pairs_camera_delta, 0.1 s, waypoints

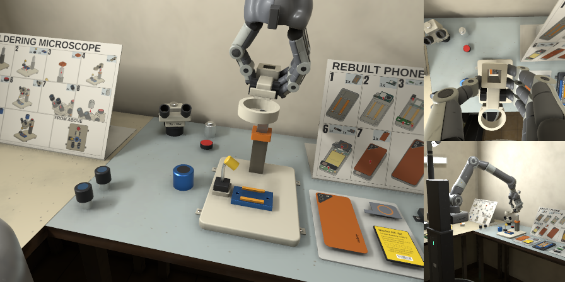R 113 -130 574, 1 73 69, 96 18 -21, 40, tips 0 -34 175, 30 29 178, 0 29 178, -30 35 178. Base. Camera 407, 5 -88 -47

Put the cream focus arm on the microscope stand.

position x=+5 y=+24 z=+11 rotation rx=-0.6 ry=-3.0 rz=-2.3 grip=-15 thumb thumb_x=+0 thumb_y=+28 thumb_z=-10 index index_x=+0 index_y=-14 index_z=-4 middle middle_x=+0 middle_y=-15 middle_z=-4 ring ring_x=+0 ring_y=-16 ring_z=-4 | base forward=+0 left=+0 turn_left=+0.0
